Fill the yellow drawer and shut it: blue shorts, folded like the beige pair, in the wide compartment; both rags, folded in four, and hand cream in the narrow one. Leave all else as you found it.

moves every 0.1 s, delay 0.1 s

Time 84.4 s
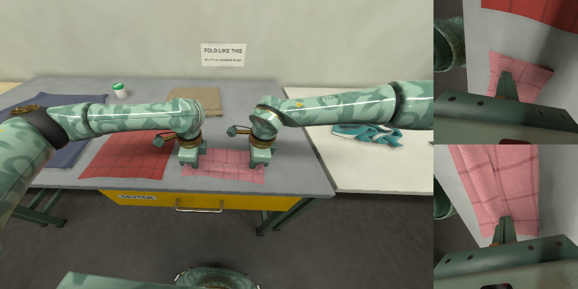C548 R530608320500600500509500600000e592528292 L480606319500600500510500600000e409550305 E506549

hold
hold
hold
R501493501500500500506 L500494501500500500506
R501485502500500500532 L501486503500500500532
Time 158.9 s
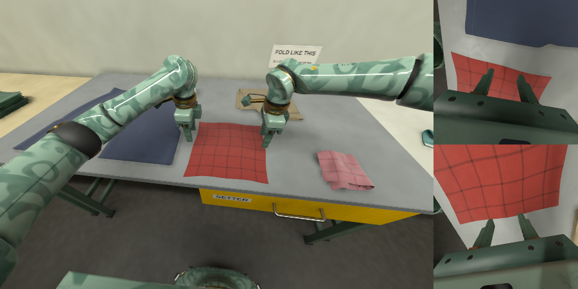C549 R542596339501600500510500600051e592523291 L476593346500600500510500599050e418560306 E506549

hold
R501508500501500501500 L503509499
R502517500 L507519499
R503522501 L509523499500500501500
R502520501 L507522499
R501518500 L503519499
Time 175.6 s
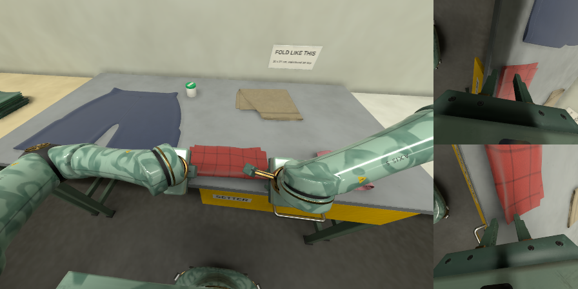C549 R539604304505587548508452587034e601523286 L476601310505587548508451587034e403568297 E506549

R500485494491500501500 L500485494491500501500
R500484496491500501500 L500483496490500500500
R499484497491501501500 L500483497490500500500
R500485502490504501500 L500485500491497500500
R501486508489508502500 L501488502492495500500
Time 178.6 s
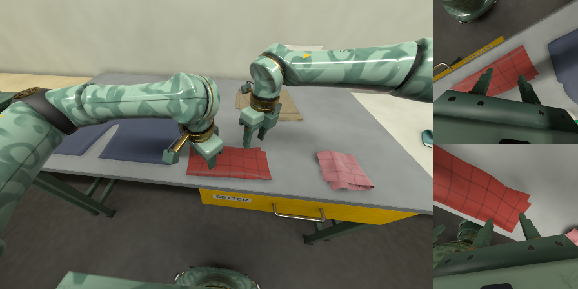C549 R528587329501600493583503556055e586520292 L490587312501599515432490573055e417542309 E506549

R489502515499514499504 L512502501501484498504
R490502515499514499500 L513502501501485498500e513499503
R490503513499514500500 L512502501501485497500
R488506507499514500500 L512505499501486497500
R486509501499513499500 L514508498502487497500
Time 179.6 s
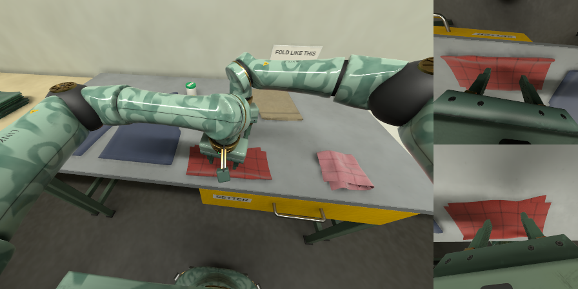C549 R515594337500599488600501507062e570527298 L504594312502598520403497526062e431542311 E506549

R486510498499512499500 L513509498501488498500
R492506499499507499500 L508505498501493499500
R497501499
L500499499500500499500
hold
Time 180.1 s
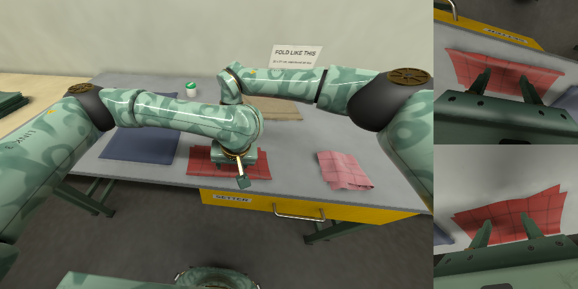C549 R510599337499599486600499491062e565531299 L509597312501598522400499510062e437542312 E506549

R500502500 L500502500
R500512500501501501500 L500511499e500513499
R500522500 L499520498
R501522500 L499521498
R500517500 L500516499
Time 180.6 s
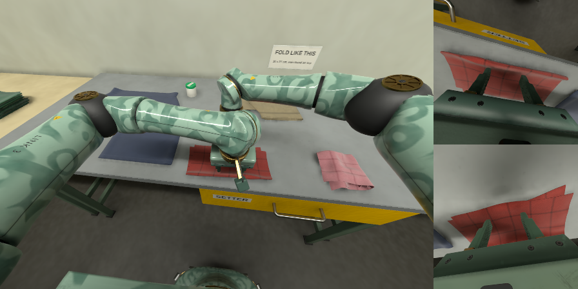C549 R510604337498599487600500490062e565534299 L509602312502598521401500510062e436547311 E506549

R500509499 L500509499
hold
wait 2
R500501499 L500500500
R500502499 L500502500
L500503500
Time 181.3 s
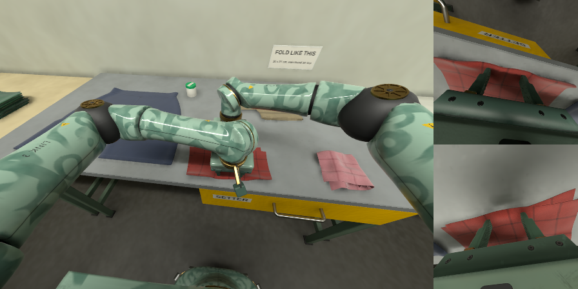C549 R510608337498599487600500490062e565537300 L509607312502598521401500510062e436550311 E506549

R500503499 L500504501
hold
hold
R500504499
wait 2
R500503499
R500503499499500500500 L500504500500500500500
hold
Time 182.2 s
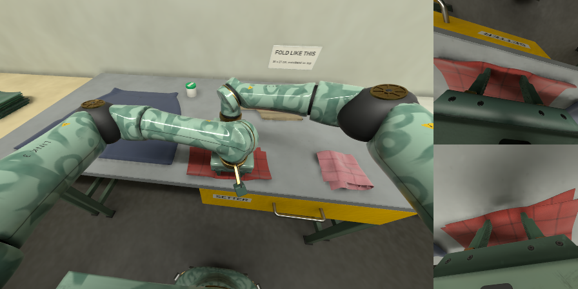C548 R510608337499599487600500490062e565537300 L509607312502598521401500510062e437550311 E506549

L500503501
R500504499
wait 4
R500503499 L500504501
L500504501500500501500
hold
R500504499
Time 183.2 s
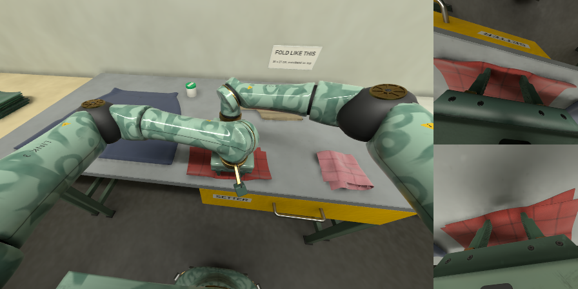C548 R510608337499599487600499490062e564537300 L509607312501598521401499510062e437550311 E506549

hold
hold
hold
R500504499499500500490 L500504500500499500490
R500504499499500500490 L500504500500499500490
R500504499500500500490 L499504501500500501490
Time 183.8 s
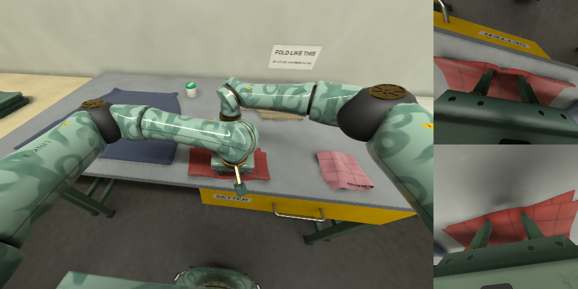C548 R510608337499599487600499490053e564537300 L510607312502598521400500510052e437550311 E506549

R501504499500500500490 L499504501500500501490
R501504499499500500490 L499504501500500500490
R500504500499500500490 L499504500500500500490
R500504500499500500490 L499505500500500501490
R500505500500500500490 L500505500500500501490
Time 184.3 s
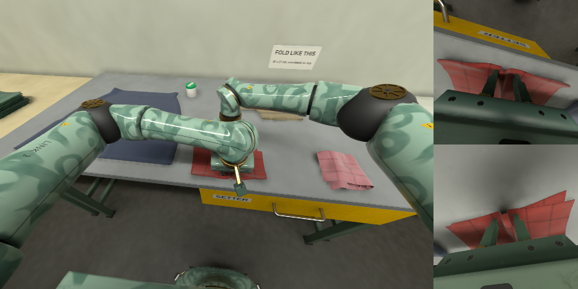C548 R510608337499599487599499490033e564537300 L509607312502598522400499510033e437550311 E506549

R500505500500500500490 L500505500500500500490
R500504500500500500490 L499504500500500500490
R500504500499500500490 L499505501500500500490
R501504500499499500490 L499505501500500501493
R500504499500499500493 L499504500499500501493
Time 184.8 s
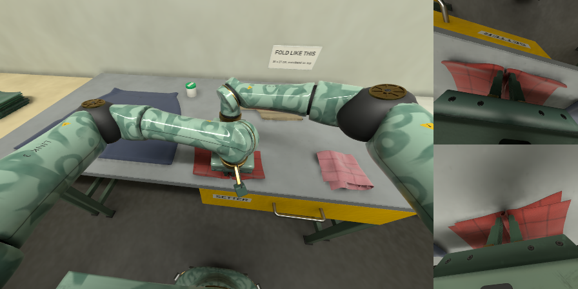C548 R510608337499599487599499490014e564537300 L509607312502598522400499510014e437550311 E506549

R500505499500500500493 L500504500499500500495
R500504500499500500495 L500505500500500500495
R500504500499500500495 L500505500500500500495
R500505500500500500495 L500505500500500500495
hold
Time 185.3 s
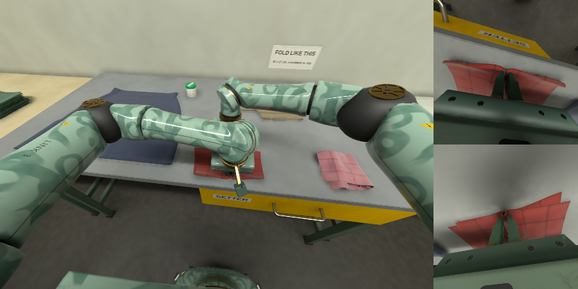C548 R510608337499599487599499490005e564537300 L509607312501598522401499510008e437550311 E506549

L499504500
hold
hold
R500504499499500500490
hold
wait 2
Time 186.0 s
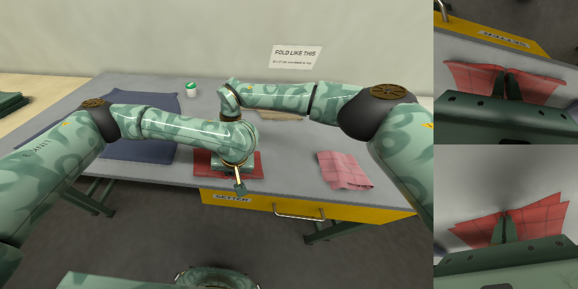C548 R510608337499599487599499490004e564537300 L509607312501598522401499510008e437550311 E506549

R500502500 L500502500
R500490500 L500490500
R500476499 L500476500
R500471499 L500472499
R499474499 L500474498
R499477500 L500477500
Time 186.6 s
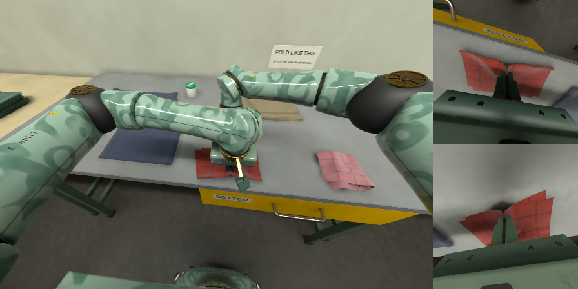C548 R510599337499599487599499490004e565532299 L509597312501598522400499510003e437543312 E506549

R500477500 L500477500499500500500
R499474499 L499474500499500500490e499484500
R498472499 L498472500
R497472499 L497472500
R496473500 L496472500
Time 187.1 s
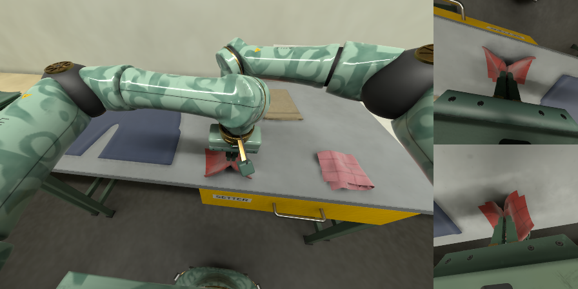C549 R509585336499599486599499490004e565523298 L509583312501598521400499510003e436533312 E506549

R491477500 L492477500500500500500
R485483500 L486483501
R482486501 L483486501
R482488501 L482487501e483493497
R479493501 L478493502e479500497
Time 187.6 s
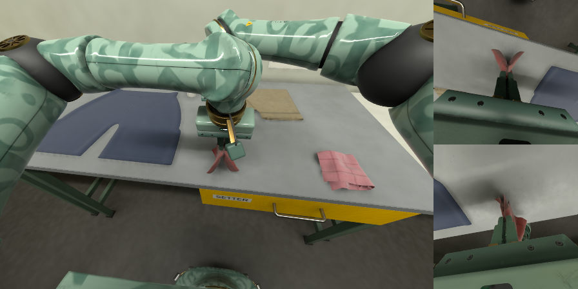C549 R502574337500599486599499490004e558517297 L502573312502598522401499510003e431524310 E506549

R474499502 L473500502e474504496
R471503502 L471503503e472505495
R473503502 L473503502e474504494
R484502501 L484501501e485502496
Le496501499
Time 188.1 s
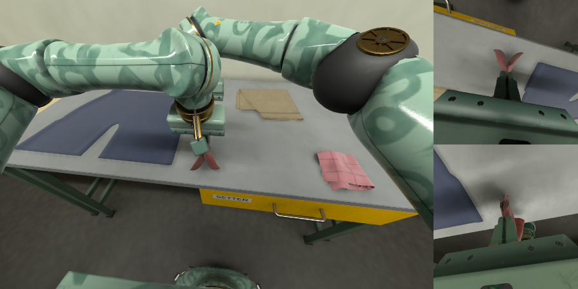C549 R489574338500599486599499490004e543519296 L489573314502598521400500510003e417525308 E506549

hold
R501499500
R499499499 L499500499
hold
hold
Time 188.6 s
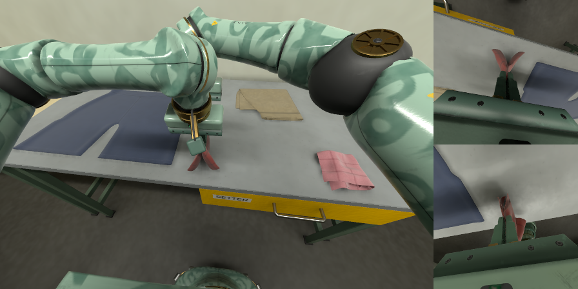C549 R489574338499599486599499490004e541519296 L488573314501598521400499510003e415526307 E506549

hold
hold
hold
hold
hold
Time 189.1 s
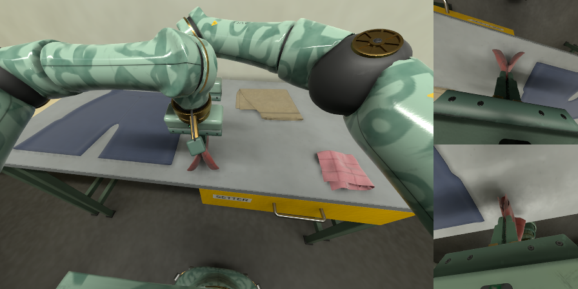C549 R489574338499599486599499490004e541519296 L488573314501598521400499510003e415526307 E506549

hold
hold
hold
hold
hold
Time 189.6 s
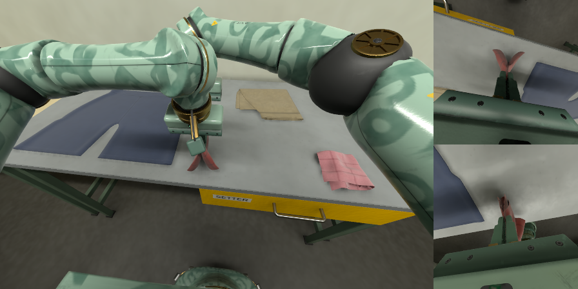C549 R489574338499599486599499490004e541519296 L488573314501598521400499510003e415526307 E506549

hold
hold
hold
hold
hold
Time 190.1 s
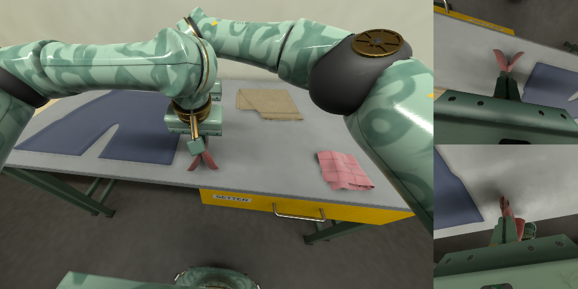C549 R489574338499599486599499490004e541519296 L488573314501598521400499510003e415526307 E506549

hold
hold
hold
hold
hold
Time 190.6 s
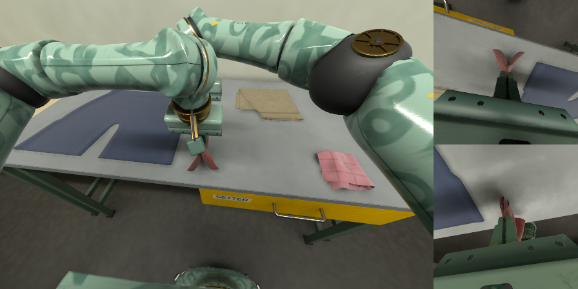C549 R489574338499599486599499490004e541519296 L488573314501598521400499510003e415526307 E506549

hold
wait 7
R500501500501500507500 L500501499501500507500
R500502500502500514500 L501502499502500514500
R502502500502500517500 L503502499502500517500
R501501500502500517500 L501501499501500517500
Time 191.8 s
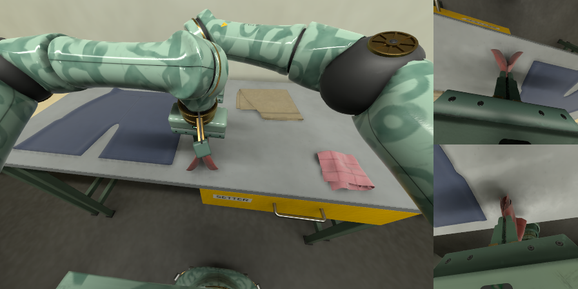C549 R489575338490599488599509490004e548521297 L488573314491597523401489510003e421521308 E506549

R499500500501500517500 L499501499501500516500
R499500500501500517500 L499501499502500516500
R500501500502500517500 L501501499502501516500e533487497
R501501500502500517500 L501500499502501516500
R500500499502500517500 L500500499502500516500
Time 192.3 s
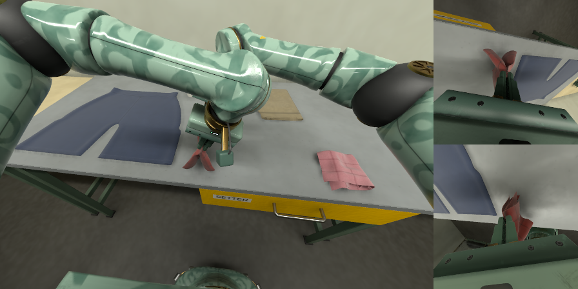C549 R488576339460591491592539491004e567529299 L488574314462589526409459509003e438512307 E506549

R500500499502500517500 L500500498502500517500
R501500500502500517500 L501500498501501517500
R501500500501500516500 L502500499501501515500e535489487
R501499500501500510500 L501500499501500509500
R500499500
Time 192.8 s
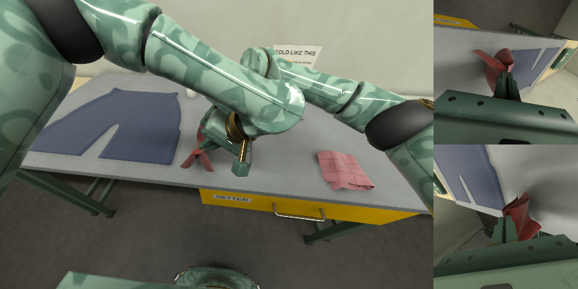C549 R488576338434575493575566493004e580543296 L488575314437572529426433507003e457505302 E506549

hold
hold
R501500500500501500500
hold
hold
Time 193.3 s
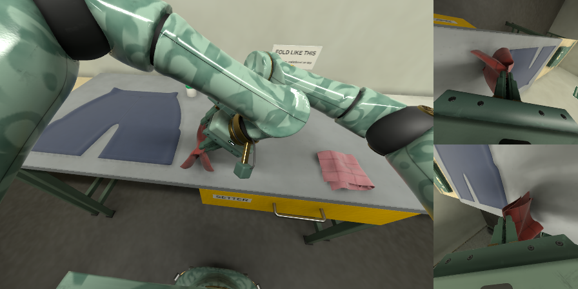C549 R489576338432573494573568493004e581544296 L488575314435571529428431507003e459504301 E506549

hold
hold
hold
hold
hold
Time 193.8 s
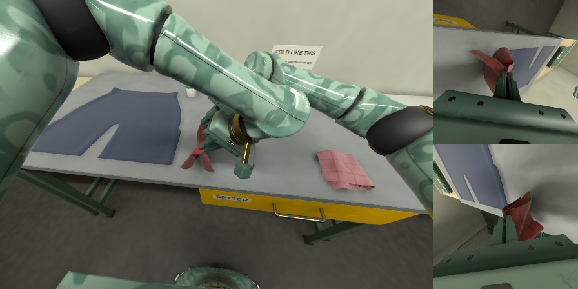C549 R489576338432573494573568493004e581544296 L488575314435571529428431507003e459504301 E506549

hold
hold
hold
hold
hold
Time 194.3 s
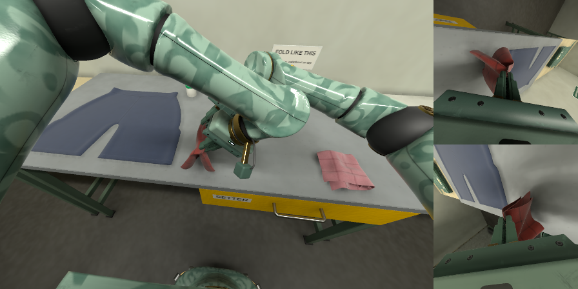C549 R489576338432573494573568493004e581544296 L488575314435571529428431507003e459504301 E506549

hold
R507507499500500498500 L507507498500500499500
R515515499499500496500 L515514497499500497500
R522516500499500495500 L523515499499500495500
R527514501500500493500 L528514500499500493500
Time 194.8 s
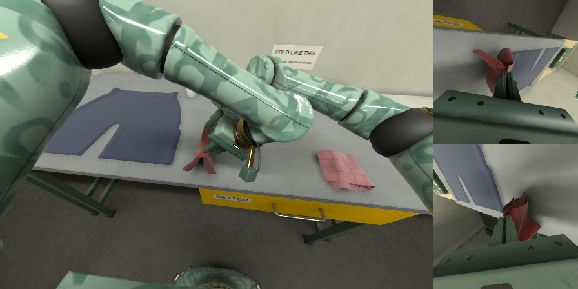C549 R493581338435575493576565492004e583544295 L492579314437573528426433507003e461507302 E506549

R531513502500500492500 L531514501500500491500
R533513503499500492500 L533514501500500491500e513523503
R532516503499500492500 L532515502499500492500
R529516503500501493500 L528516502499500493500
R517510502500501496500 L517510500
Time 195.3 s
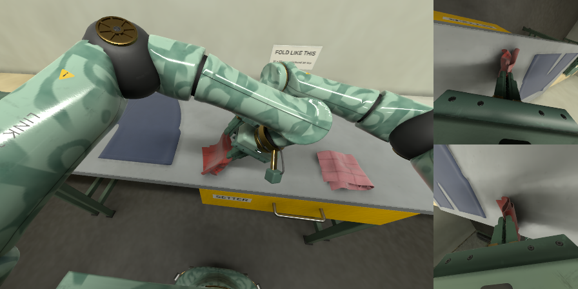C549 R510589339446584492584554492004e590543293 L509587315448581527417444508003e469518303 E506549

R506503501 L506503499
hold
hold
hold
R511509500500500497500 L512509500500500497500
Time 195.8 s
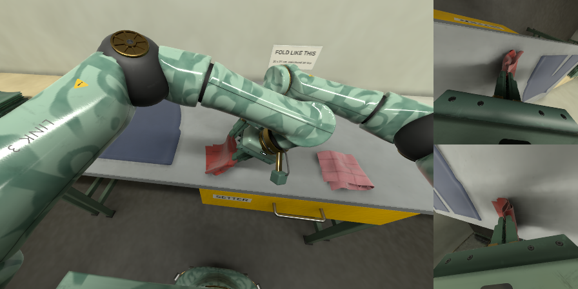C549 R513591340448585492585552491004e591543292 L512589315450582527416447508003e471521303 E506549

R522519500500500494500 L522519501500501494500
R526524501500501494500 L525523501500501494500
R524524501500500495500 L523524500500500495500
R520522501500500496500 L520523500500500496500
R517519500500500497515 L517520500500500496516
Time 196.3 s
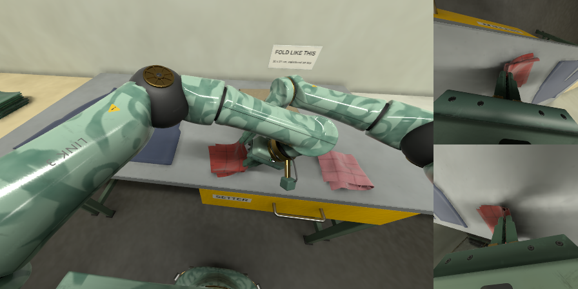C549 R524601340455589491589544491004e595545290 L523599316457586526412453509003e476530301 E506549

R513510500 L513511499e507515497
R509501499500500499515 L510502499500501499528
R508497498 L509497499500501499500
R509497498500500499500 L509497499e505504496
R510498498500500498500 L510498498500500498500e504510497
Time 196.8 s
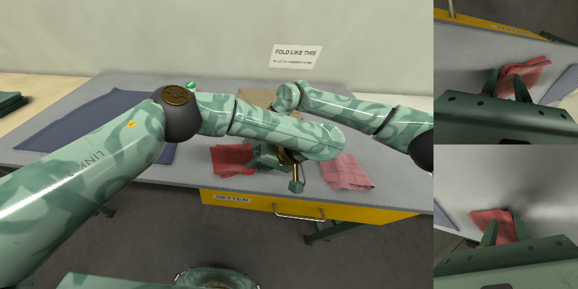C549 R530604339457590491590542491034e598546288 L530602315460588526411456510034e481536299 E506549

R511498499500500496500 L511498499500500496500e501513499
R511496499500500494500 L510496499500500494500e498508502
R510491498499500493500 L509491499500499493500
R508481498499500490500 L509481499500500490500
R507472498499500487500 L508473500499500487500
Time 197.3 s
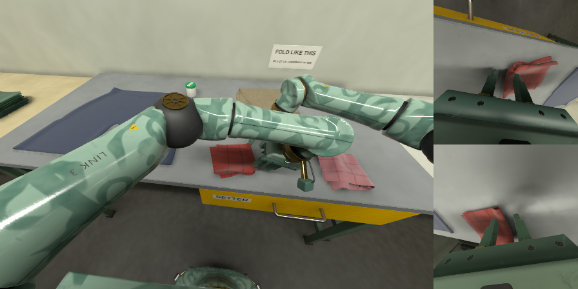C549 R536602339466594490594533491034e599542288 L535599315469592525407465509034e481540299 E506549

R505472499499500487500 L502474500499500487500
R503475499499500488500 L498478500499500488500
R503477499499500488500 L497481501499500489500
R503478498499499489500 L495483501499500490500
R506483497500495493500 L481486503498504494500e469501512
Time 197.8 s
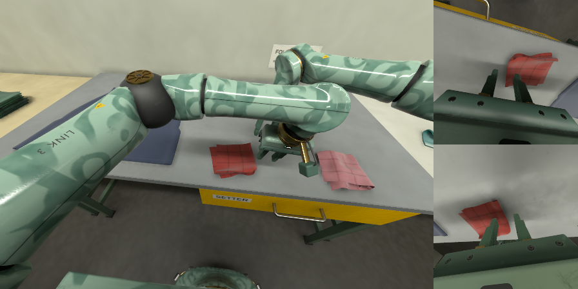C549 R539588339488599489599511490034e594528291 L536587315491597524401488510034e470534305 E506549

R510489495501492497500 L467490505496508498500
R512492494502490499500 L461493507496510500500
R513492493502490500500 L460493507496510501500
R512492493502490500500 L460492506496510501500
R512492494502490499500 L460493506496510501500e460504503
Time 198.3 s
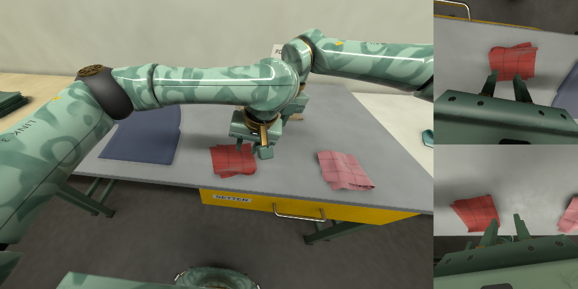C549 R544582336494599491600507506034e596522288 L518582318498598519404493526034e449534311 E506549

R512492494502490499500 L459493507496510501500e461506501
R513492494502490499500 L459493507496510501500e461504499
R513492493502490499500 L459493506496510501500e462502496
R512491493502490499500 L459493506497510502500e463502494
R512492493502490499500 L459493506496510501500e464502492
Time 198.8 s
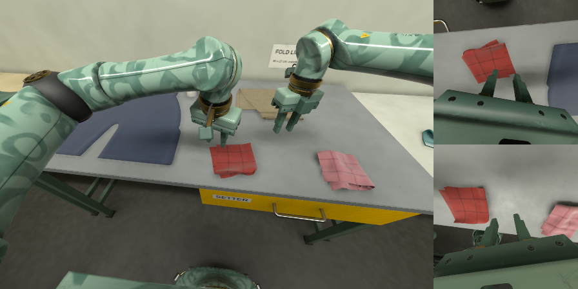C549 R551578333497600494597504526034e601519284 L496578322500599512410495544034e426536311 E506549

R512492494502490499500 L459493506496510501500e465503491
R512492494502490500500 L459493507496510501500
R512492494502490500500 L459493506496510501500
R513492494502490499500 L459492506496510501500
R513492493502490499500 L459493506496510501500
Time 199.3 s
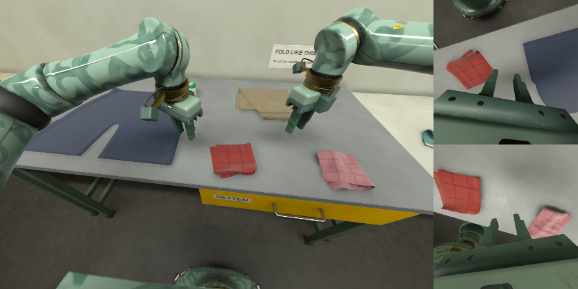C549 R558574330499600498590502544034e607516278 L474574325502600506420498561034e407537305 E506549

R512492494502490499500 L459493507496510501500e475502486
R511493494502491499500 L462493506497510501500
R507495496501494499500 L477495503498506501500
R503498498500498500500 L492498501
hold
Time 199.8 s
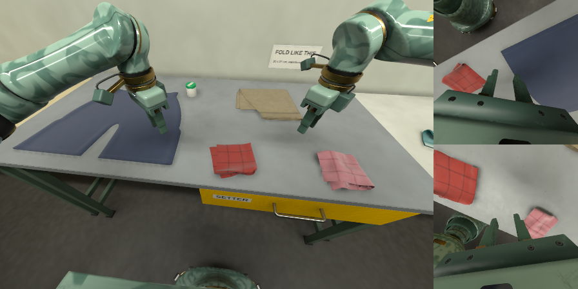C549 R563571327500600501582499557034e612514274 L457571328501600500430501572034e394538299 E506549

hold
L500500499
hold
R499499500
hold
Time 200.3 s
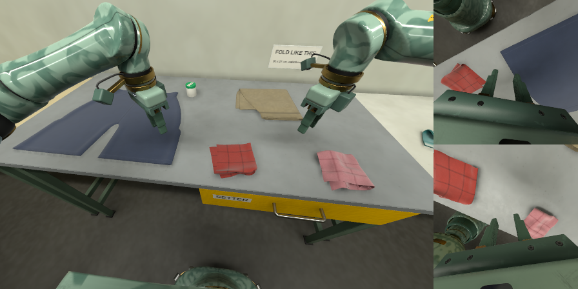C549 R563571327500600500582500557034e612514273 L457571328501600500430501572034e394537298 E506549

hold
hold
B497500500
R500500499 B490500500
B480500500
B469500500
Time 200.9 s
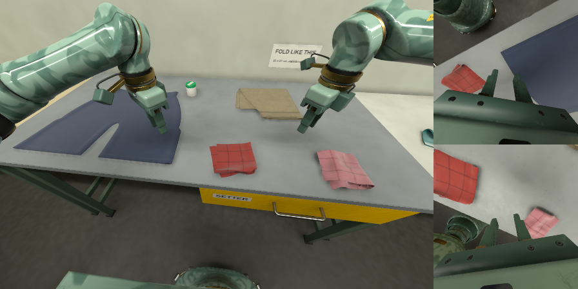C549 R563571327500600500582500557034e611514273 L457571328501600499430501572034e394537298 E506549

B459500500
B451500499
B444499499
B439499500
B435500500
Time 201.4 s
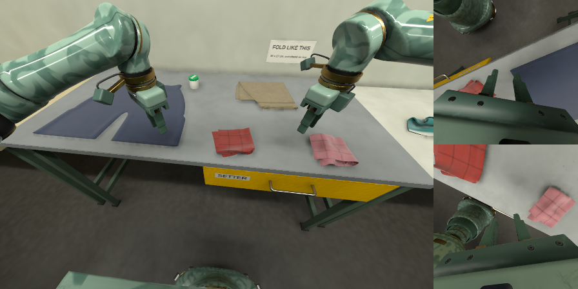C549 R563571327500600500582500557034e612514273 L457571328501600500430501572034e394537298 E506549

B433500499
B434499499
B436499500
B440500500
B446500499
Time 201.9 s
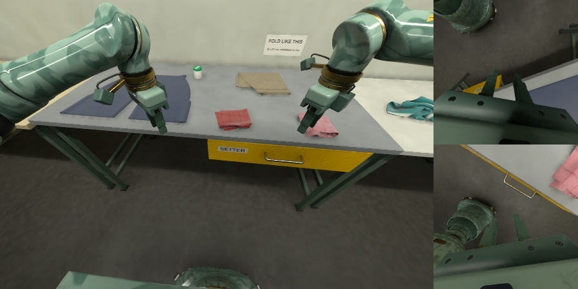C548 R563571327500600500582500557034e611514274 L457571328501600500430501572034e394537299 E506549

B454500499
B463500500
B472500500
B482500500
hold
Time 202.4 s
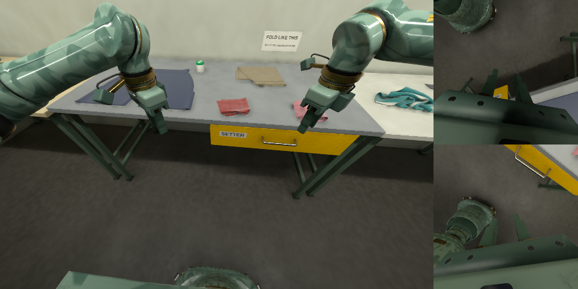C548 R563571327500600501582500557034e612514274 L457571329501600500430500572034e394538299 E506549

hold
hold
hold
hold
hold
